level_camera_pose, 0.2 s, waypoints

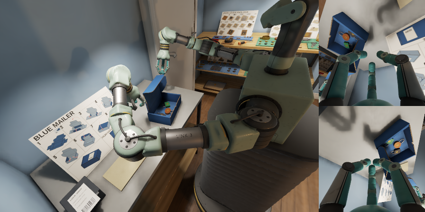R -45 477 922, -22 93 -28, -2 -29 -96, 7, tips 0 -12 147, 10 6 147, -9 6 147. L -187 477 589, 4 93 36, -65 29 -70, 27, tips 0 22 146, 18 -11 147, -19 -10 147. Base. Camera 677, -9 65 76, 99 13 0
R489619480478593472498471404007t500500500i500500500m500500500 L453619397504593536435529430027t500500500i500500500m500500500 B500500500

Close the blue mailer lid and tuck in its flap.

R485619475478593472498471404036t500484500i514508500m485508500 L456619403504593535434529430040t500506500i505497500m495496500
